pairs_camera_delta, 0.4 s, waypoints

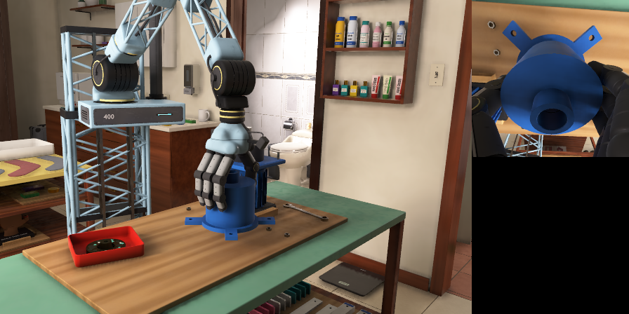R -11 89 1050, -2 98 20, -68 14 -72, 113, tips 0 -67 176, 30 61 178, 0 69 178, -30 62 178. Base. Camera 1240, 2 -98 -21

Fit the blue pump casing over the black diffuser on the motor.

position x=-12 y=-167 z=+16 rotation rx=+0.1 ry=+0.0 rz=+0.1 grip=-15 thumb thumb_x=+0 thumb_y=+33 thumb_z=-2 index index_x=+0 index_y=-20 index_z=-1 middle middle_x=+0 middle_y=-20 middle_z=+1 ring ring_x=+0 ring_y=-21 ring_z=-1 | base forward=+0 left=+0 turn_left=+0.0
